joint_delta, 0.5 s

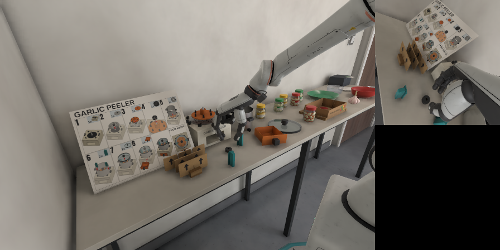R joints 13 -4 130 35 33 -76, 541 -21 76, 0 -1 -100, 94 34 0, 38, tips 21 37 176, 34 96 178, 9 96 178, -14 57 94, -30 55 84. Torso joints 401. Base. Camera 172 574 463, 65 -63 -42, -72 -69 -8

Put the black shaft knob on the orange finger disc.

R491548537659428372499t500500500m500499500r500500500l500500499 B500500500
